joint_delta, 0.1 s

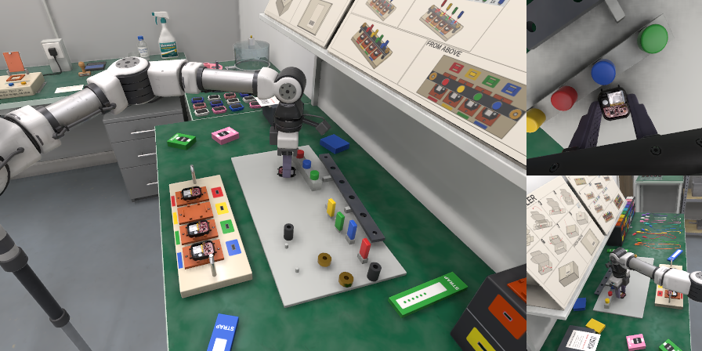R joints -43 98 93 73 82 89 -7, 857 69 26, 0 1 -100, -38 -92 -1, 37. Torso joints 573. Base. Camera 601 -566 506, 23 77 -59, 95 -30 -2

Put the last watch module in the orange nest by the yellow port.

R499502498501498502500496
